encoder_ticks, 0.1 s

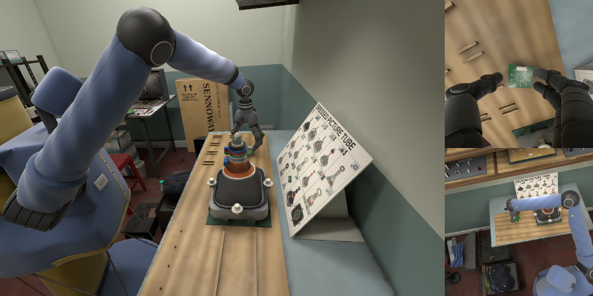R joints 137 4 -130 91 -55 46 -140, 782 64 55, 1 -1 -100, 70 -72 1, 63, tips 0 -44 176, 15 41 178, -15 42 178. Torso joints 329. Base. Camera 546 -787 522, 12 87 -48, 98 -18 -8
3611,2096,569,3081,1425,2571,453,63,0,-44,176,15,41,178,-15,42,178,329,0,0,2048

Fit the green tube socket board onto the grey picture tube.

3605,2098,568,3084,1427,2563,454,63,0,-44,176,15,42,178,-15,43,178,329,0,0,2048
